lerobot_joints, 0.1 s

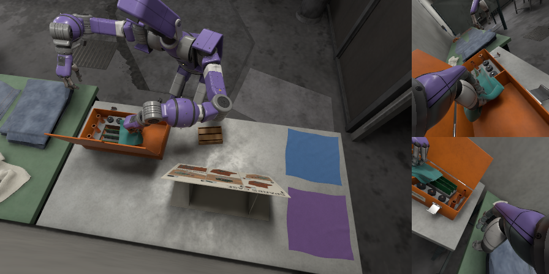R joints 130 75 -63 113 -92 84 -156, 502 -297 153, 0 0 -100, 97 25 0, 30, tips 15 24 124, 24 69 125, 7 70 126, -10 40 66. L joints 122 41 -66 91 102 -74 -22, 564 78 95, 1 -4 -100, -31 95 -4, 0, tips 15 -38 124, 23 -51 125, 6 -50 124, -10 -43 56. Torso joints 273. Base. Camera 859 564 955, -41 -20 -89, -45 89 1
{"right_j1.pos": 129.7, "right_j2.pos": 74.8, "right_j3.pos": -63.4, "right_j4.pos": 113.0, "right_j5.pos": -91.9, "right_j6.pos": 83.7, "right_j7.pos": -155.7, "right_grip.pos": 31, "right_thumb_x.pos": 14.9, "right_thumb_y.pos": 24.3, "right_thumb_z.pos": 124.3, "right_index_x.pos": 23.8, "right_index_y.pos": 69.1, "right_index_z.pos": 125.4, "right_middle_x.pos": 6.7, "right_middle_y.pos": 69.9, "right_middle_z.pos": 125.5, "right_ring_x.pos": -9.8, "right_ring_y.pos": 40.5, "right_ring_z.pos": 65.8, "left_j1.pos": 121.7, "left_j2.pos": 40.7, "left_j3.pos": -66.4, "left_j4.pos": 91.3, "left_j5.pos": 101.9, "left_j6.pos": -74.1, "left_j7.pos": -21.8, "left_grip.pos": 0, "left_thumb_x.pos": 15.4, "left_thumb_y.pos": -38.4, "left_thumb_z.pos": 124.0, "left_index_x.pos": 23.3, "left_index_y.pos": -51.1, "left_index_z.pos": 125.5, "left_middle_x.pos": 6.2, "left_middle_y.pos": -50.5, "left_middle_z.pos": 124.2, "left_ring_x.pos": -9.9, "left_ring_y.pos": -42.7, "left_ring_z.pos": 55.8, "t1.pos": 272.6, "forward.pos": 0.0, "left.pos": 0.0, "turn_left.pos": 0.0}

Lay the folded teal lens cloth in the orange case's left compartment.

{"right_j1.pos": 129.7, "right_j2.pos": 74.8, "right_j3.pos": -63.4, "right_j4.pos": 113.0, "right_j5.pos": -92.0, "right_j6.pos": 83.8, "right_j7.pos": -155.7, "right_grip.pos": 32, "right_thumb_x.pos": 14.9, "right_thumb_y.pos": 24.4, "right_thumb_z.pos": 124.3, "right_index_x.pos": 23.8, "right_index_y.pos": 69.7, "right_index_z.pos": 125.5, "right_middle_x.pos": 6.3, "right_middle_y.pos": 70.6, "right_middle_z.pos": 125.9, "right_ring_x.pos": -9.8, "right_ring_y.pos": 39.9, "right_ring_z.pos": 65.2, "left_j1.pos": 121.4, "left_j2.pos": 41.2, "left_j3.pos": -66.3, "left_j4.pos": 91.5, "left_j5.pos": 102.0, "left_j6.pos": -74.2, "left_j7.pos": -22.3, "left_grip.pos": 0, "left_thumb_x.pos": 18.9, "left_thumb_y.pos": -70.1, "left_thumb_z.pos": 107.6, "left_index_x.pos": 19.1, "left_index_y.pos": -34.3, "left_index_z.pos": 117.1, "left_middle_x.pos": 4.7, "left_middle_y.pos": -36.9, "left_middle_z.pos": 116.1, "left_ring_x.pos": -9.9, "left_ring_y.pos": -41.9, "left_ring_z.pos": 56.4, "t1.pos": 272.6, "forward.pos": 0.0, "left.pos": 0.0, "turn_left.pos": 0.0}
